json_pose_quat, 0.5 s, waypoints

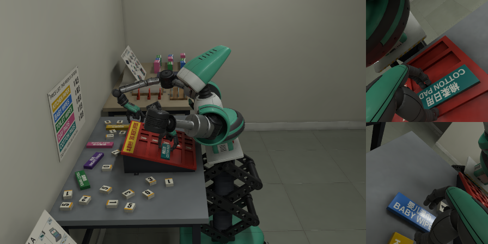R 499 -338 57, 1 1 -100, -100 2 -1, 57, tips 15 11 124, 23 83 125, 6 83 125, -10 41 66, -22 39 60. L 287 71 83, 24 6 -97, 97 0 24, 48, tips 15 -15 124, 24 -78 126, 7 -78 125, -10 -43 56, -22 -42 51. Base. Camera 196 1740 967, 0 -91 -41, -100 1 -2
{"right": {"position": [0.499, -0.338, 0.057], "rotation": [0.004, -0.701, 0.713, 0.000], "gripper": 0.057, "thumb": [0.015, 0.011, 0.124], "index": [0.023, 0.083, 0.125], "middle": [0.006, 0.083, 0.125], "ring": [-0.010, 0.041, 0.066], "little": [-0.022, 0.039, 0.060]}, "left": {"position": [0.287, 0.071, 0.083], "rotation": [0.063, 0.699, 0.705, 0.106], "gripper": 0.048, "thumb": [0.015, -0.015, 0.124], "index": [0.024, -0.078, 0.126], "middle": [0.007, -0.078, 0.125], "ring": [-0.010, -0.043, 0.056], "little": [-0.022, -0.042, 0.051]}, "base": [0.000, 0.000, 0.000]}

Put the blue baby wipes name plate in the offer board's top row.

{"right": {"position": [0.487, -0.330, 0.042], "ring": [-0.010, 0.040, 0.065], "little": [-0.021, 0.039, 0.059]}, "left": {"position": [0.286, 0.071, 0.087], "gripper": 0.053, "thumb": [0.015, -0.013, 0.124], "index": [0.024, -0.080, 0.126], "middle": [0.007, -0.081, 0.125], "ring": [-0.010, -0.041, 0.062], "little": [-0.022, -0.040, 0.057]}}
